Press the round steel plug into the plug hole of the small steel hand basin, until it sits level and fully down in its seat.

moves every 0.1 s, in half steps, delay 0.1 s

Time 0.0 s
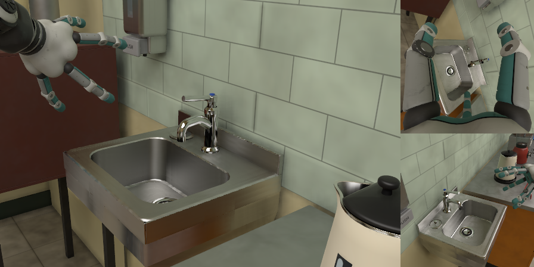C520 R447546460531547583593503463158t500410647i585472647m553573647r447573647l415472647e372436381

hold
R507498510499500503500t500504500i496501500m498497500r502497500l504501500
R520498523497500506500t500507500i493502500m496494500r504494500l507502500
R532502542493502513500t500510500i491503500m494492500r506492500l509503500
R541504559492504518500t500510500i490503500m494491500r506491500l510503500
R544506572488506520500t500509500i490503500m494491500r506491500l510503500
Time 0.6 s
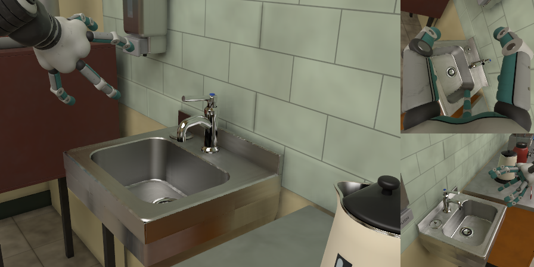C520 R452547467529552581592508462146t500419647i577475647m548566647r452566647l423475647e375437384

R544510576487506518500t500506500i490504500m494491500r506491500l510504500
R540514578487508518500t500505500i490504500m493491500r507491500l510504500
R537518576487510518500t500505500i490504500m493491500r507491500l510504500
R533522573488510516500t500507500i490503500m493491500r507491500l510503500
R530524572489510513500t500508500i489503500m493491500r507491500l511503500
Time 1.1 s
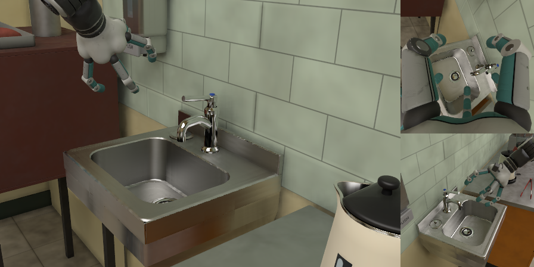C520 R463552488523566572587519454117t500429647i562480647m538552647r462552647l438480647e387442395

R527526567490508510500t500508500i489503500m493491500r507491500l511503500
R526530561491508509500t500508500i489503500m493491500r507491500l511503500
R524532553493508508500t500509500i489504500m493491500r507491500l511504500
R524532548492508507500t500509500i489504500m494491500r506491500l511504500
R525532541492508507500t500509500i495502500m497495500r503495500l505502500
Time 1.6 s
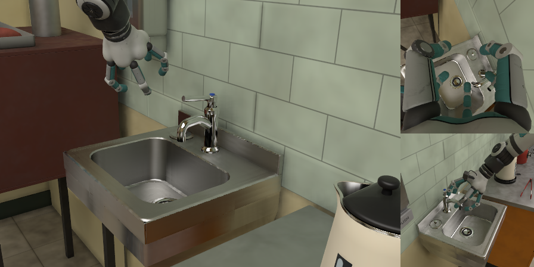C520 R471561505522574564581523446087t500442647i547485647m528539647r472539647l453485647e397451409

R522532536494508506500t500510500i495501500m498496500r502496500l505501500
R521532530493506504500t500510500
R522532524493506504500t500504499i492503498m495494498r505494498l508503498
R523532522493506504500t500513496i480507493m487483493r513483493l520507493
R521532518494506501500t500503500i501500500m500501500r500501500l499500500
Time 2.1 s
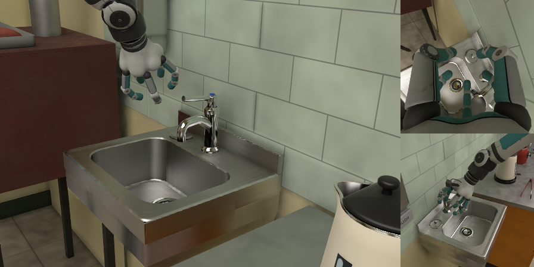C520 R478571514522580556576522439068t500454647i538488646m524532646r476532646l462488646e404461419

R518530513494506501500
R518528508494506501500
R519524506494506501500
R518522504494506501500
R515520503495504498500
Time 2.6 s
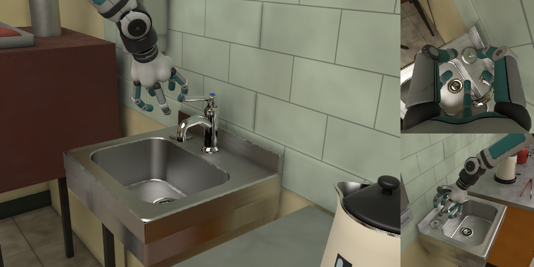C520 R484579517523584550572520434069t500457647i540487647m525534647r475534647l460487647e409469425

R514518501495504498500
R512514500497504499500
R511510499497504499500
R508508498
R504506498497502499500
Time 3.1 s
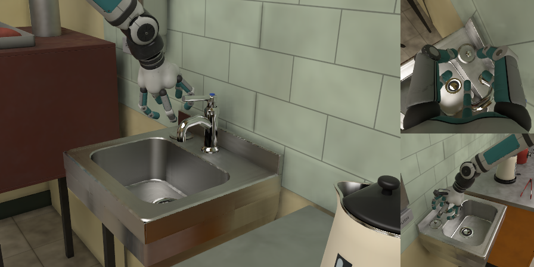C520 R488584518525585545570516430069t500457647i541487647m525535647r475534647l459487647e411475428

R501502497
hold
R499498498
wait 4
R496494497
hold
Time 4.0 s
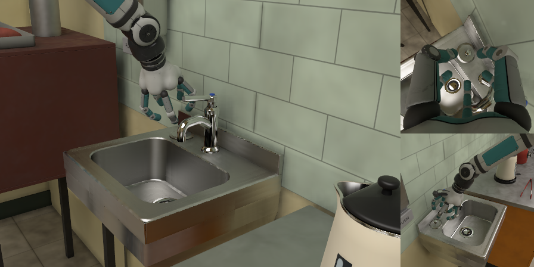C520 R488585518526586544569516430069t500457647i541487647m525535647r475534647l459487647e412476429

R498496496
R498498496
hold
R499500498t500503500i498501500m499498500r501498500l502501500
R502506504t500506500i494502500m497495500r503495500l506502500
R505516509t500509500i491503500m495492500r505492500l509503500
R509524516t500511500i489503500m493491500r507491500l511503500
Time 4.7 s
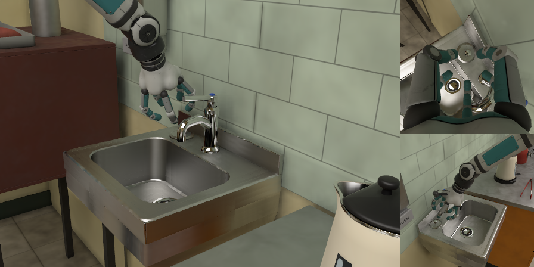C520 R488585518526586544569516430065t500460647i539487647m524533647r476533647l461487647e412476429

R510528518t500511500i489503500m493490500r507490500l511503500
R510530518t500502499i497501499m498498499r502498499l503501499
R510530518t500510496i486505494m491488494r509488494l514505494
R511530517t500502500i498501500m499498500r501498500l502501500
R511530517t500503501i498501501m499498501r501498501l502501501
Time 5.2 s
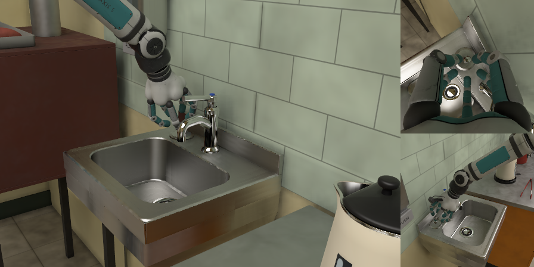C520 R491594523525586544569516430040t500472646i527491645m516523645r484523645l473491645e415486433

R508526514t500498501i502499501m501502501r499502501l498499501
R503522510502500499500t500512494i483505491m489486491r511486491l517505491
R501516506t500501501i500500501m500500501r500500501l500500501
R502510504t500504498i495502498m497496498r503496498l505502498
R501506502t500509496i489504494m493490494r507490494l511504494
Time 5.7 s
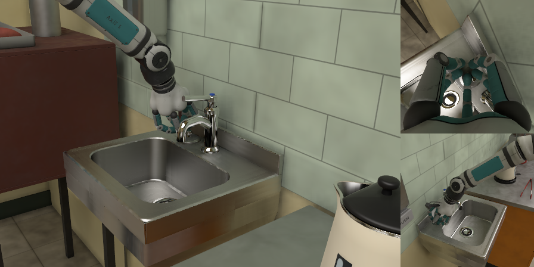C520 R494601527526586545569516430018t500481643i516495642m509513642r491513642l484495642e417494436

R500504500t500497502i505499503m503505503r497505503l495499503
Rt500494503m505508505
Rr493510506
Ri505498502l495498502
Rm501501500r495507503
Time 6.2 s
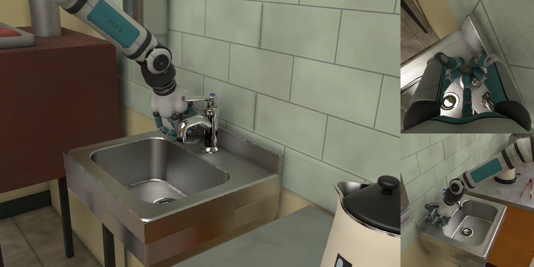C520 R494602527526586545569516430027t500477646i522493646m514519646r489515644l478493646e417495436

R499500498r494507504
Rr494508504
Rr494509504
R498498496r493509504
R497488495r493510504
R499478494r493510504
R501466490496498497500
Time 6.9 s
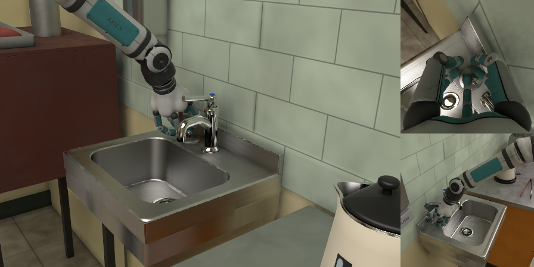C520 R494601527526586545569516430033t500475646i523493647m514520646r486520646l477493647e417495436

R503460489490494494500r499502501
R502468492482490487500r503496499
R502478495476488481500r504494498
R501486493473488480500
R502490492473488480500
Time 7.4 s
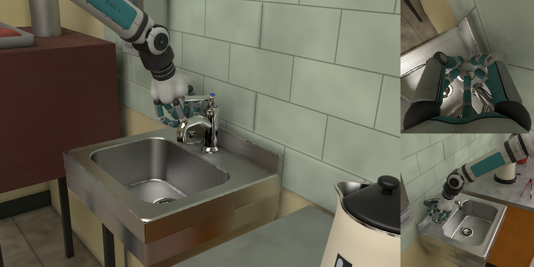C520 R495594525531588536575501434036t500475646i523493647m514520646r483523648l477493647e415491436

R503494494473488480500
R503498494473488480500
R503502494473488480500
R505506493476490481500
R506516490478492485500
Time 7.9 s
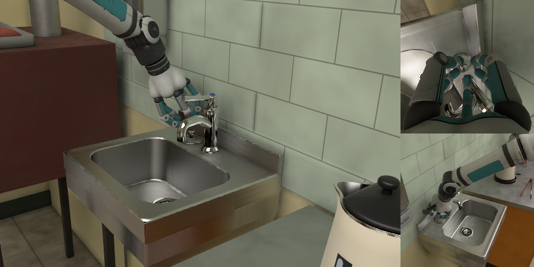C520 R497593523543588518579472446034t500475646i523493647m515520646r485520647l477493647e411493440

R506524490484492488500
R505528493492496493500
R504524495
R501518497
R501512497
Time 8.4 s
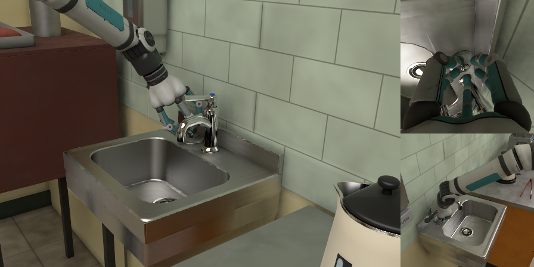C520 R499599521550586509579459455034t500475646i523493647m515520646r485520647l477493647e411500443

R501506497
R501506497
Rt500499501
hold
Rt500498502
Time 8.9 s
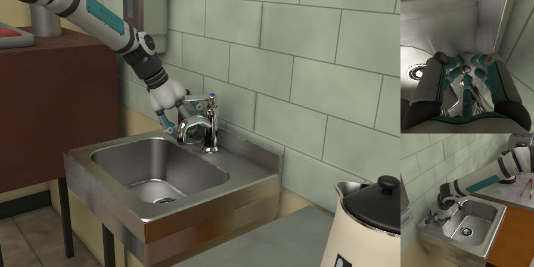C520 R499601522550586510579459454032t500477646i523493647m515520646r485520647l477493646e412501443

hold
R502502495t500500501i497501500m498498500r502497500l502500500
R503498494t500504501i495502500m497496500r504495500l505501500
R505496493
R503496494t500505500i495502500m497496500r504495499l505501500
R503496496t500506500i495501500m497496500r504495499l505502500
R501498497t500506500i495501500m497496500r504495500l505502500
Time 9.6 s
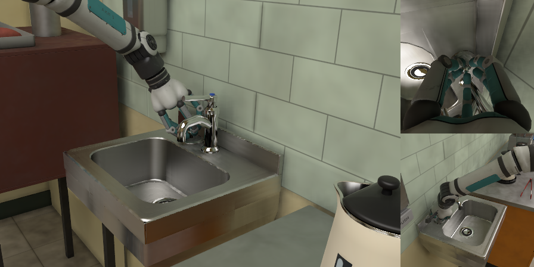C520 R500601521550586509579459454022t500482647i518494647m511516647r489516647l482494647e412501443

R499502498t500501500i494502500m497496500r501499500l500501500
Ri494502500m497496500l499500499
R500504500t500504498i497501498m499498499r503495497l504501498
Rt500510495i490503493m494492494r509487492l514504493
Rt500516492i482506488m490485489r515481487l522507488
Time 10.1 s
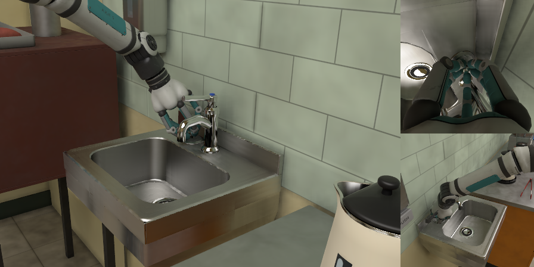C520 R500601521551586509579458454017t500484647i514496648m509512647r489515648l482494647e412501443

Rt500518490i478507485m487482485r517478483l525508485
R497498499
R495492498500498500500i478506485m490486490r516478483
R487482498t500515491i480506486m491488491r515479484l522506487
R474470494500498500500t500512494i484505490m493492495r511482489l517504491
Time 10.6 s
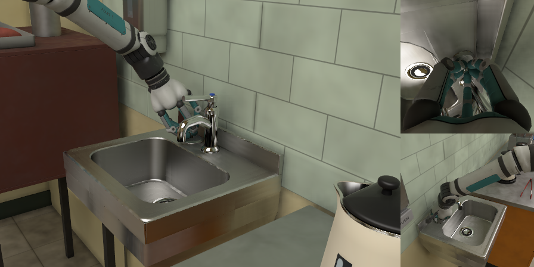C520 R500601521551586509579458455013t500486647i513496647m507509645r490515648l484496647e412501443

R455468488500498500500
R435474481500498500500r511482488
R424486473500496500500
R423500462
R433516452500498500500
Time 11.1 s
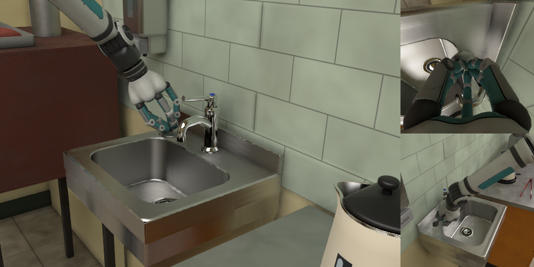C520 R484595516551586511580458457013t500486647i513496647m507509645r490515648l484495647e405485440

R449532444500498500500
R464542438499496503500
R482550433m493493495r511481487l518503490
R497554436500498500500
R510558440
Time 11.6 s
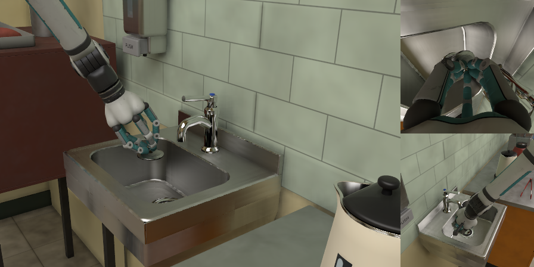C520 R474606501550586512581459459013t500486647i513496647m507509645r490514648l484495647e402476437

R521558443500498500500
R529560448i483504489m494494495
R534558454500498500500
R535550467500498500500
R531540478500498500500
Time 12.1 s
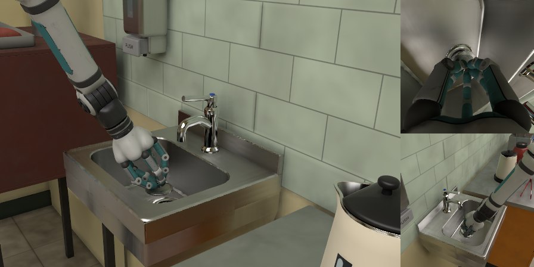C520 R481622487549586513582459461013t500486647i513495647m507510645r490514648l484495647e411483435

R525530491
R516518496
R506506499m494495496
hold
R499498498
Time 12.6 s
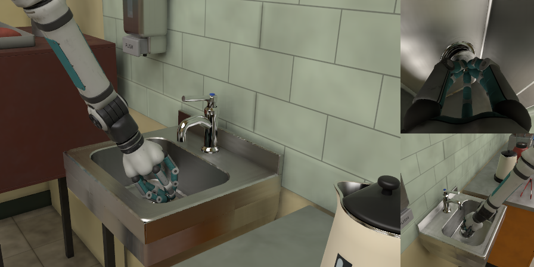C520 R486629485549586513582459461013t500486647i513495647m507510645r490514648l484495647e416490435

hold
hold
R497502499t499513493m494496497r511481487l518504489
R495508498
R495510498
R496508500
